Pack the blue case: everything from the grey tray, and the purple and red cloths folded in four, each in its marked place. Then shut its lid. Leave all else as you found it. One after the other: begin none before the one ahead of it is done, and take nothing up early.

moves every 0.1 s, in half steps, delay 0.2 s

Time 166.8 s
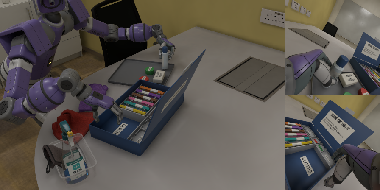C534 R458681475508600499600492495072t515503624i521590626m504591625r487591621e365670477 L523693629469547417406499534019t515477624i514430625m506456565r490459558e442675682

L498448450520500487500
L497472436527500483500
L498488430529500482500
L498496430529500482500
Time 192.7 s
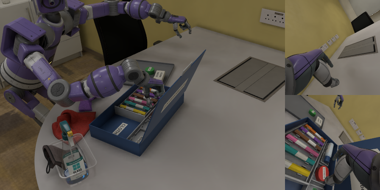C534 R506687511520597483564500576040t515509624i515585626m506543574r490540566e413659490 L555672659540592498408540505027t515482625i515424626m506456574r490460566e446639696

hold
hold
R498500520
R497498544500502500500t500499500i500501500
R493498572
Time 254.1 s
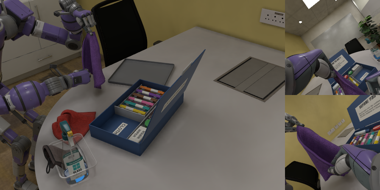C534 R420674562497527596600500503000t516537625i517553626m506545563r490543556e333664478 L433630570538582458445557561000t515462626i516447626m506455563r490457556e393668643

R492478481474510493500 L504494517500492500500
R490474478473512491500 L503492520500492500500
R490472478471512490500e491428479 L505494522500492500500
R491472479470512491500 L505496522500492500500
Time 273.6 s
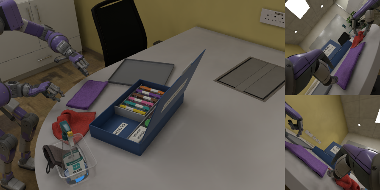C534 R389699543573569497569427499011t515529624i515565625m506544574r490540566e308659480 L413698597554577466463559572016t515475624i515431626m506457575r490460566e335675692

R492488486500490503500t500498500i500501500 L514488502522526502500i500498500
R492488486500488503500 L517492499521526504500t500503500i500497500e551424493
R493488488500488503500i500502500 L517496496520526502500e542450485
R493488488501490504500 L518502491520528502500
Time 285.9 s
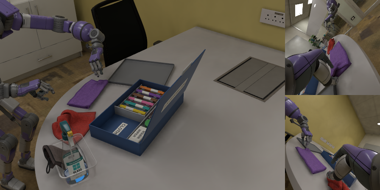C534 R381688532562577519573436522017t515524624i515569625m506544574r490540566e285640468 L430702602529590468527524593017t516475624i515431625m507456573r490460565e365656678

hold
hold
L499500498
hold
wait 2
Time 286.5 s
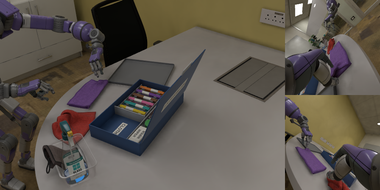C534 R381688532562577519573436522017t515524624i515569625m506544574r490540566e285640468 L430702602529590468528524593024t515480625i515426626m506456574r490460566e365656678

hold
L498500501e500494503 B502500500
L494500502e498492507 B503500500
L493500503 B504500500
L490502503 B505500500
L488500504 B507500500
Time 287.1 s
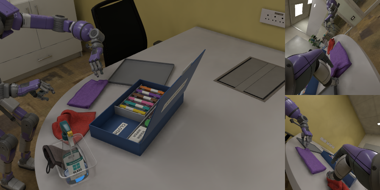C534 R382688532562577519573436522017t515524624i515569625m506544574r490540566e285640467 L430701602529590468528524593024t515480625i515426626m506456574r490460566e365655678

L485500504 B508500500
L484500505 B509500500
L481500508 B511500500
L478500508 B512500500
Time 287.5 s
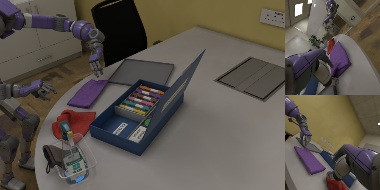C534 R385688531562577519573436522017t515524624i515569625m506544574r490540566e288640467 L430702602529590468527524593024t515480625i515426626m506456574r490460566e366655680

L478502508 B513500500
L475500510 B513500500
L472500510 B514500500
L471500508 B515500500
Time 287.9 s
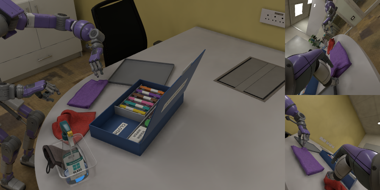C534 R389688530562577519573436522017t515524624i515569625m506544574r490540566e293640465 L431702602529590468527524593024t515480625i515426626m506456574r490460566e368654682

L471500508 B516500500
L469500509 B517500500
L470500511 B517500500
L468500511 B517501500
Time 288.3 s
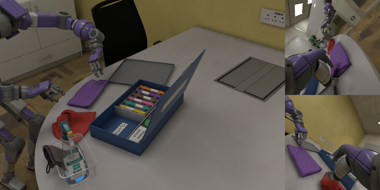C534 R395688528562577519573436522017t515524624i515569625m506544574r490540566e298640463 L430701602529590468527524593024t515480625i515426626m506456574r490460566e370652685

L466500512 B517501500
L469502512 B517500500
L466500512 B517500500
L466500509 B518500500
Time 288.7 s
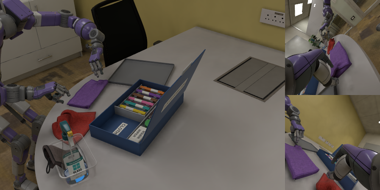C534 R402688525562577519573436522017t515524624i515569625m506544574r490540566e305640461 L431702602529590468527524593024t515480625i515426626m506456574r490460566e373650687

L468500511 B517500500
R500500500 L469500512 B517500500
L470500511 B516500500
L470500511 B516500500
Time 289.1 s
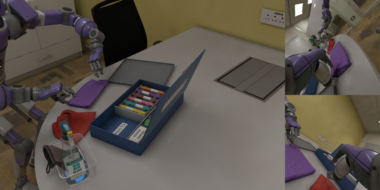C534 R409688523562577519573436522017t515524624i515569625m506544574r490540566e312640459 L430702602529590468527524593024t515480625i515426626m506456574r490460566e375647689

L473502508498500501500 B515500500
L473500508 B515500501
L473500508 B514500500
L478500508 B512500500
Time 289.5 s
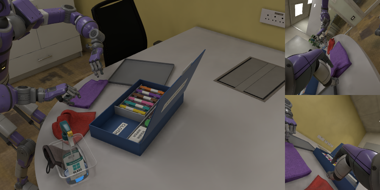C534 R415688521562577519573436522017t515524624i515569625m506544574r490540566e318640457 L431702602529590468527524593024t515480625i515426626m506456574r490460566e378644690

L478500508 B511500500
L479500506 B510500500
L482500507 B510500500
L487500506 B508500500
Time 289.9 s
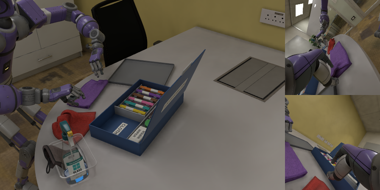C534 R420688519562577519573436522017t515524624i515569625m506544574r490540566e324640455 L431702602529590468527525593024t515480625i515426626m506456574r490460566e380641691

L488500504 B507500500
L490500503 B505500500
L491500502 B504500500
L496500501
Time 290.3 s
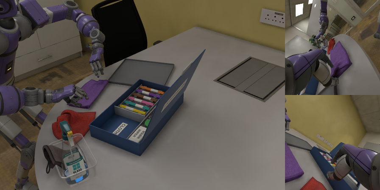C534 R424688518561577519573436522017t515524624i515569625m506544574r490540566e327640454 L431702602529590468527525593024t515480625i515426626m506456574r490460566e381639691

B501500500
hold
L498500501
hold
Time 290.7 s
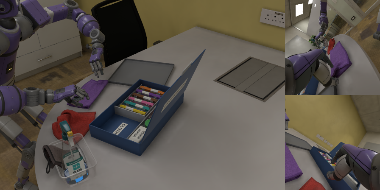C534 R425688518562577519573436522017t515524624i515569625m506544574r490540566e328640453 L431702602529590468527525593024t515480625i515426626m506456574r490460566e382638691

hold
hold
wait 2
Le497508500
Le494518499
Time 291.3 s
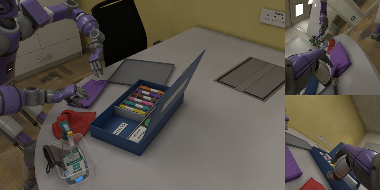C534 R425688518562577519573436522017t515524624i515569625m506544574r490540566e328640453 L431702602529590468527525593024t515480625i515426626m506456574r490460566e381638691

hold
Le493518501
Le490526500
Le487532500
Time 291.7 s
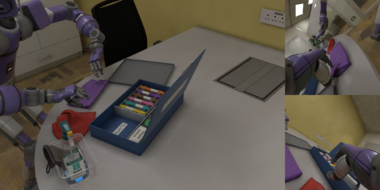C534 R425688518562577519573436522017t515524624i515569625m506544574r490540566e328640453 L431702602528590468527525593024t515480625i515426626m506456574r490460566e381640692

Le489530499
Le485542497
Le479554493
Le476566489
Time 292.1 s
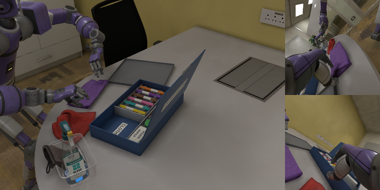C534 R425688518562577519573436522017t515524624i515569625m506544574r490540566e328640453 L431702602528590468527525593024t515480625i515426626m506456574r490460566e378646692

Le476570483
Le474580474
Le475584466
L502500499e477582459
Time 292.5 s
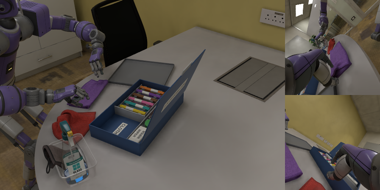C534 R425688518562577519573436522017t515524624i515569625m506544574r490540566e328640453 L431702602528590468527525593024t515480625i515426626m506456574r490460566e373659689

Le485560466
hold
hold
hold
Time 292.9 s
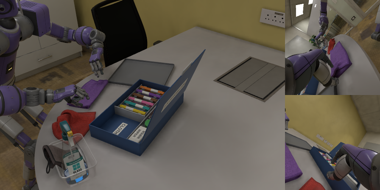C534 R425688518562577519573436522017t515524624i515569625m506544574r490540566e328640453 L431702602528590468527525593024t515480625i515426626m506456574r490460566e369675682

R503500513502502506500t500499500i499501500 L500500503497500500500
R505500529503506513500 L501500504493498501500t500501500
R510500548505510519500i500501500 L502502506490498503500
R512502560504514525500t500499500i500502500 L503502507487496503500
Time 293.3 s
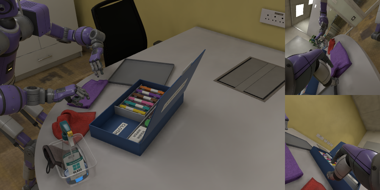C534 R425689519560578519575438521018t515524624i515569625m506544574r490540566e329640453 L431701602528590467527526593024t515480625i515426626m506456574r490460566e369675682

R513504564505514529500i500501500e594474527 L502504509487496503500
R511504565505514529500t500499500i500501500e596474536 L502504509487496503500
R513504564505514529500e591474540 L502502509485498504500
R513504567505514529500t500499500i500501500e590478548 L502502509485496504500
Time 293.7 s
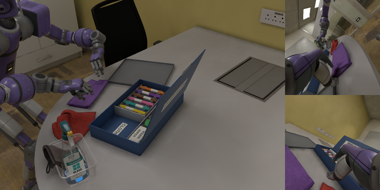C534 R427689532546587517587452511019t515523624i515571625m506544574r490540566e345636457 L431702603528587459524535591025t515481625i515426626m506456574r490460566e365678681

R513504564505516529500e585482555 L503504507485496504500
R511502565507516528500t501498500i500501500e579482560 L503502507486496501500t500501500i499499500
R513504564507514528500i500501500e569482557 L502504509486498501500
R513504564507514528500i500501500e563484560 L502504509487498503500i500499500
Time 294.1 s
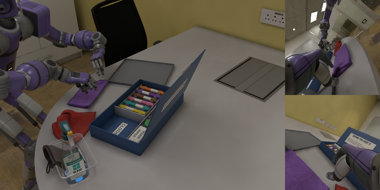C534 R429691545529594517596471499021t514522624i515572625m506544574r490540566e363632467 L432702605527583451521545587025t515481625i515426626m506456574r490460566e362681679

R514508568505514529500e561490564 L502502509485496504500
R515514570506512526500e555498566 L503502507485496504500t500501500
R515528567504508517500e548514567 L503504507485496504500
R517540566e541528564 L503502507485496504500i500499500
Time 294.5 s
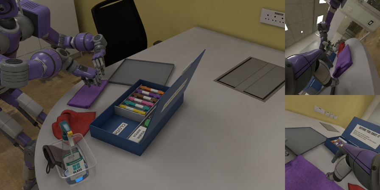C534 R431692559511598519599491489023t515521624i515573625m506544574r490540566e377629481 L432703606526578443518554582026t515481625i515425626m507456574r490460566e359684677

R517548563501502502500e534538562 L502504509485496504500
R515550560e528538557 L502504509487498503500
R509546544 L501502507488498502500
R506538526 L501500504493498501500
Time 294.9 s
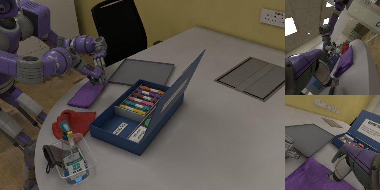C534 R434701573506598520599497486023t515521624i515573625m506544574r490540566e386634494 L433703608526572436514563576027t515482625i515424626m507456574r490460566e357687674

R503520510 L501500502496498501500
hold
R500500500
hold
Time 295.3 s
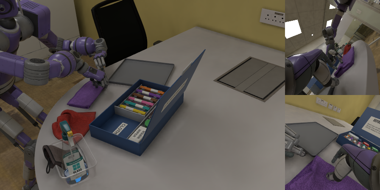C534 R435707578506598520599497486023t515521624i515573625m506544574r490540566e389640501 L433703608526569432513567573027t515482625i515424626m507456574r490460566e356689673

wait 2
R503502500501500504500t500503500i500498500
R506506501502502512500t500509499i501493499m500499499r500500499
R508508501503504516500t500502500i500499500m500499500r500500501
R506508501503506516500t500507499i500494499m500500499r500500499
R503508500502504512500t499497501i499502501m500500501r500500501
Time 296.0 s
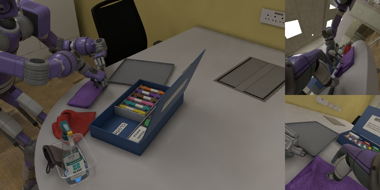C534 R435708578503598521599500485019t515524624i515571625m507544574r490540566e389640501 L433703608526569432513567573027t515482625i515424626m507456574r490460566e356689673

R500508500t500497500
R500508500
R500508500t500497500i500501500
R500506500
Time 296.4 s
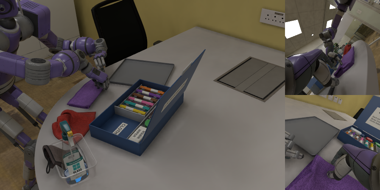C534 R436709578495597522598509483016t515525624i515570626m507543574r490540566e389640503 L433703608526569432513567573027t515482625i515424626m507456574r490460566e356689673

R500500500
hold
hold
hold
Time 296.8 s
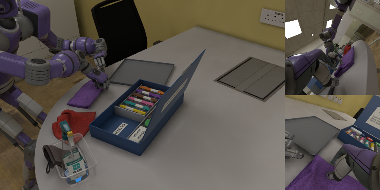C534 R436709578495597522598509483018t515523624i515570625m507543574r490540566e389641503 L433703608526569432513567573027t515482625i515424626m507456574r490460566e356689673

Rt499498501
hold
Rt499500500i500499500
R496502501t501508498i501492498m500500499r500500499
Rt500504500i500496500m499500500r500499500
R496500501t501509498i501492498m500500499r500500499
R496500501t499498501i499503501
R496502501t499500500i499500500m500500501r500501500
